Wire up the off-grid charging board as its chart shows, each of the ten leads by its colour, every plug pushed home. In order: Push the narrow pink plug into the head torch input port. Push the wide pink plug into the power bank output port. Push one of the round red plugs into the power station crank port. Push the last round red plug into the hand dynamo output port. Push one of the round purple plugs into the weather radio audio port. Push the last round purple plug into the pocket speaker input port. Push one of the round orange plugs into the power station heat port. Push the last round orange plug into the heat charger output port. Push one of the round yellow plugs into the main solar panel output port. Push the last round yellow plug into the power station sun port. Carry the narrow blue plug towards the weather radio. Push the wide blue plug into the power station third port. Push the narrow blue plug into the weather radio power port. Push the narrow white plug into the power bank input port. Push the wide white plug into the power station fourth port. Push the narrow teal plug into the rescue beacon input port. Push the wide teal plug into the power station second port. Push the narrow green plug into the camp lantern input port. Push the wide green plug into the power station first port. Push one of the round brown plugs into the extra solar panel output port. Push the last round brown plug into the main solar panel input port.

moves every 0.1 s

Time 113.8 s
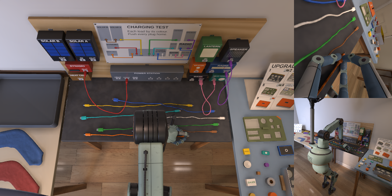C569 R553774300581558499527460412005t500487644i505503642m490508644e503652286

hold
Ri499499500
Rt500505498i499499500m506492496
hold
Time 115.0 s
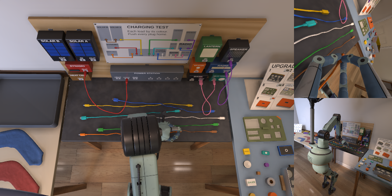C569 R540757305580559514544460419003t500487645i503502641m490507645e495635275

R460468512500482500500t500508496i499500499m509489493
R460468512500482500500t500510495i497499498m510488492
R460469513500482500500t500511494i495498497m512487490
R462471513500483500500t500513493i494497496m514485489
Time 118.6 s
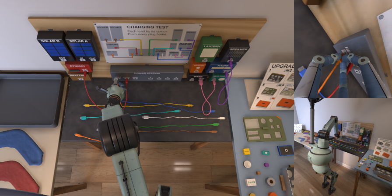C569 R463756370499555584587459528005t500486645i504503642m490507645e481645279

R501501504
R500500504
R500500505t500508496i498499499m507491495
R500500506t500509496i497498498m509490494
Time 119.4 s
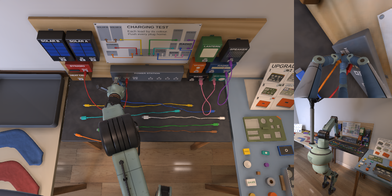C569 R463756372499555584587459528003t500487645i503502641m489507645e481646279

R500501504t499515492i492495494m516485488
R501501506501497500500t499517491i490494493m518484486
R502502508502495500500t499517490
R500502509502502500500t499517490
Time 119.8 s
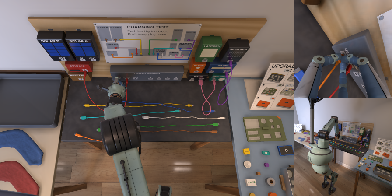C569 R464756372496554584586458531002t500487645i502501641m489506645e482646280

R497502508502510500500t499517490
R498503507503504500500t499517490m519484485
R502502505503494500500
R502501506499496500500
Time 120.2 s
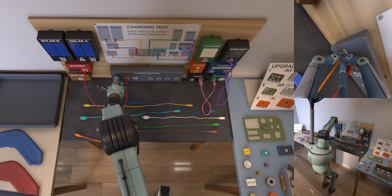C569 R463756373499551586586457527002t500487645i502501640m489506645e481648280

R499500507495503500500
R499500506497503500500
R500501506501500500500t499518490i492495495
R500502505503499500500
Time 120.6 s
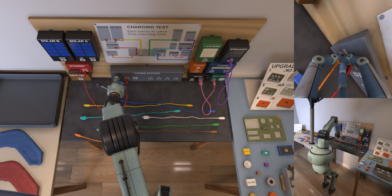C569 R463756374500554584587458527002t500487645i501501640m489505645e481647280

hold
hold
R500501504t499514493i494497496m515488490
R500501502t500505498i498499499m505496497
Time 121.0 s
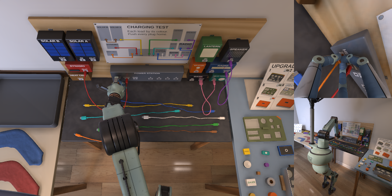C569 R463756373500553585587458526002t500487645i501501640m489506645e481648280

R500501502t500499500i501501500m499500500
R500501501t500497500i503502500m497501500
R500501500t500496500i504502500m497501500
R500500499
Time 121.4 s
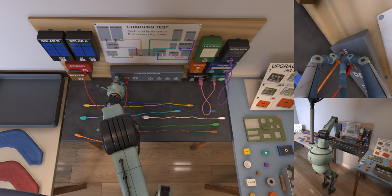C569 R463756373500553585587458526008t500484645i504502640m486507645e481648280

R500499497
R500497494500499500500i506503502m499501500
R500493489499496500500t500499501i509505504m498502501
R500489485499493500500t500498501i509505505m498502501
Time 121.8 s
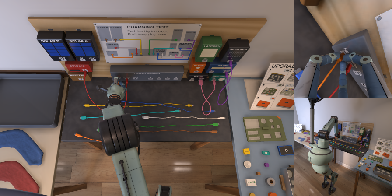C569 R463755371499553585586458527013t500482645i508504641m485508645e481645279

R496487481500490500500i507504504m498502501
R488489477499488500500i505503503
R476493471499486499500i503502501
R466497467499485499500t500499501
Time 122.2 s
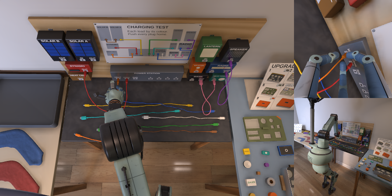C569 R457750360483554583580458544023t500480646i517509646m483510646e483637274

R462499466499484500500i501501500
R461500466499483500500
R461500464499483500500
R460500463499483500500
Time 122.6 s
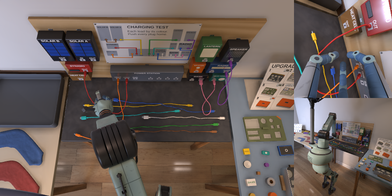C569 R440750345465555576567458562024t500479647i517510646m483510646e479634270

R463502462499483500500
R466504460499483500500
R469505458499483500500
R471506456499482499500
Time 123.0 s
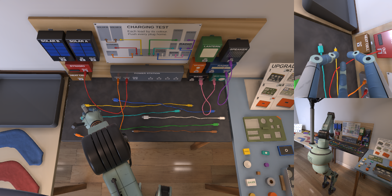C569 R426751329450556566551458575024t500479647i517510646m483510646e474633267

R474508455499482499500
R478510454499482500500
R495513459499482500500
R512517466499482500500
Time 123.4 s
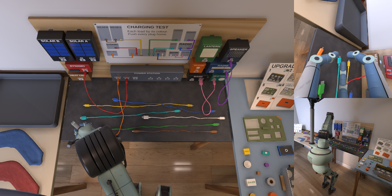C569 R416754309435557550530459586024t500479647i517510646m483510646e472633267

R524518477499483500500
R527517486499486500500
R517517494499489500500
R505516499500491500500
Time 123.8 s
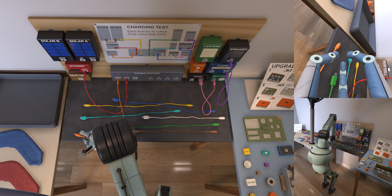C569 R425761300426558534510460591025t500479647i517510646m483510646e479639274

R497514501500493500500
R495511502500494499500
R496507502
R498504502499498500500
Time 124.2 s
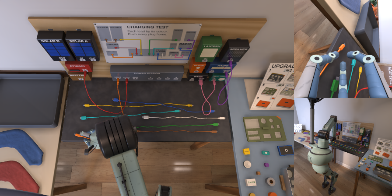C569 R424767300423559526500460592025t500479647i517510646m483510646e479644277

R499502501
hold
hold
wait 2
R486501502
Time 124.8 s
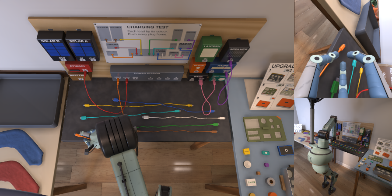C569 R423768300423559525499461592025t500479647i517510646m483510646e479644278

R473503503500499500500
R473505503
R481507503
R490508502
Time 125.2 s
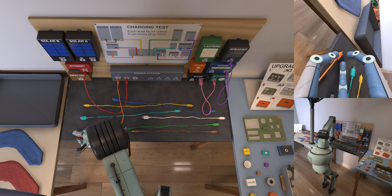C569 R413770301423559524499461592025t500479647i517510646m483510646e473647277

R496508501
R499509500
R499508500t500506499i495497500m504497500
R499505501i491495500m508495500
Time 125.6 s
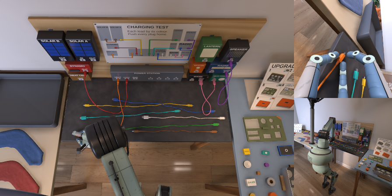C569 R412773302423559524499461592023t500481647i517510647m483510646e471651278

R500503500t500505500i496497500
R501502500t500504500i495497500m504498500
R500502500t500501499i498498498m502499498
Rt500504498i494496497m506495496
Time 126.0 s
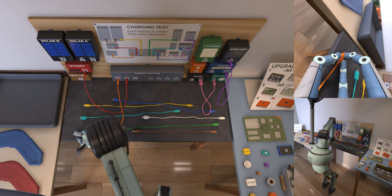C569 R412774302422558524499461592011t500486646i510506646m488508647e471651279

R500502500t500506496i491495494m510492493
hold
Rt500507497i494497497
Ri497498499m508491495
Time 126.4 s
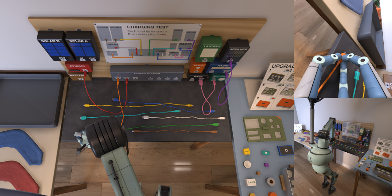C569 R412774302422558524499461592004t500487645i504502642m490508646e471652279

hold
Ri497498498
hold
R500500500t500508497i495497497m511489493
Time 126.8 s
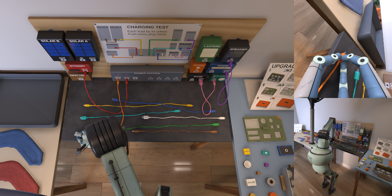C569 R412774302422558524499461592004t500487645i504502643m489508646e471652279

R500493500501504500500t500512494i491495493m515486489
R499484500501507500500t500510495i493496495m513487490
R493478500500510500500t500509496i497499498m510489493
R484476501500512500500i498499499
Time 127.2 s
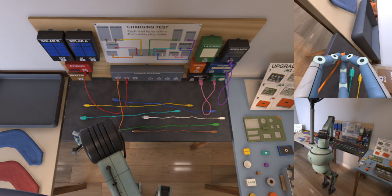C569 R410767302426558533510460591003t500487646i502501641m490507646e469646275

R470474504500514500500m510489492
R460473506501516500500t500509495m510488492
R458474509501517500500t500511494i496498498m512487490
R460474515501518500500t500512493i495497497m514486489
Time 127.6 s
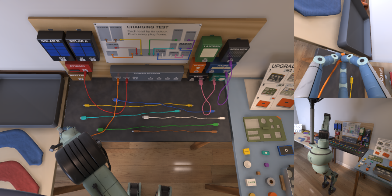C569 R394756306436558550531459586003t500487646i502501641m490507646e459638263

R468477525500518501500t500513493i493496496m515485488
R477481534500518501500
R488486544501519500500i494497496
R498491549501519500500m515484488
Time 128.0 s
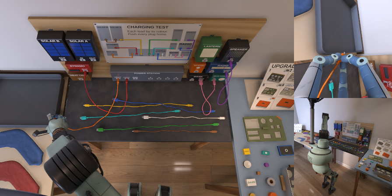C569 R386749323452557566553459574002t500487646i502501641m489507646e453637258

R509497550501518500500
R517503549501518500500
R525508546501518500500
R531511543501518500500
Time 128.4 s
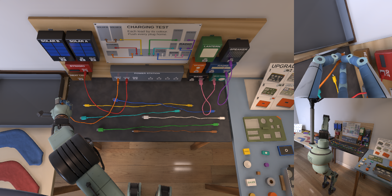C569 R393750341468557576569459560002t500487646i502501641m489506646e453643262

R533512541501517500500
R532513539501517500500t499514492i495498497m515484487
R527512534501515500500
R519509528501512500500
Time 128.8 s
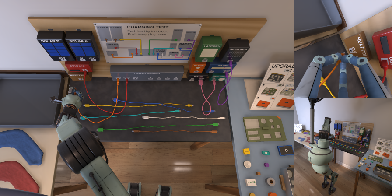C569 R407755359488556582582459539002t500487646i502501641m489506646e454651269

R511507523501510499500i496498498
R505505518500508499500
R502504515500507500500t499512494i499500500m512485490
R500503512501505500500t499510495i502502502m510487492
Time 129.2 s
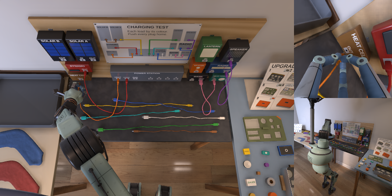C569 R410757367498556583586459529002t500487646i502501642m489506646e452658271

R500503508501503500500t499510495m511486491
R500501504500502500500t499511494
R500500501500501500500t499511494i501500500
R500500501
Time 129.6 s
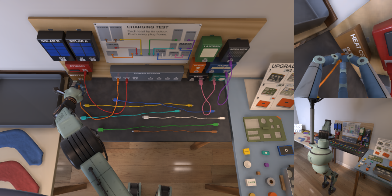C569 R410758369500556583587459527004t500487646i504502643m489506646e451661272

hold
Rt499508496i502501502m508489494
Rt500507497i499499499m507492495
hold
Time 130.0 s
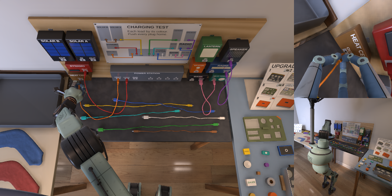C569 R410758369500555583587459527005t500487646i504502643m489507646e452661272

Ri498499498
hold
hold
R500500502500501500500i502502501m506491495
R501501505499502500500
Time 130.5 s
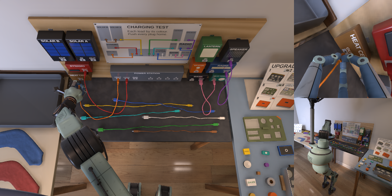C569 R410758369501556583587459526005t500487646i504502643m489507646e451661272

R502502505i499500500m507492495
R502502504
R502503503
R502503502
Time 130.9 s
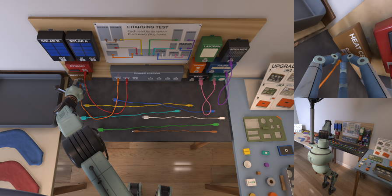C569 R411759371502556583587459526004t500487646i503502643m489507646e452663273

R501502503i502501501m506491495
R500500504
R500500505t499508496i500500499m508490494
R500500506t500510495i495497497m510489493
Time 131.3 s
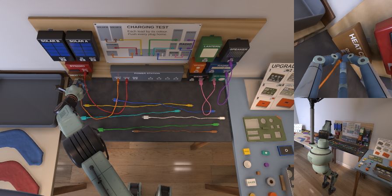C569 R411759372502556583587459526004t500487646i504503643m489507646e452664273

Rt499511494i493496495m512488492
Rt499512494m513487491
Rt499513493i493496495m515486489
Rt499514493i492495495m515485489
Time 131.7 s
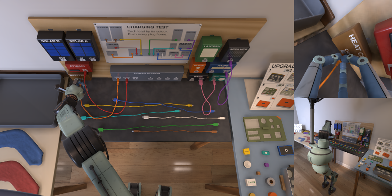C569 R411759372502556583587459526003t500487645i502502641m489507646e452664274

R500501504501500500500t499516491i490494493m518484486
R502501506503496500500t499517490i488493491m519483484
R502502508504494500500t499518490m520483484
R500502508503503500500t499518490
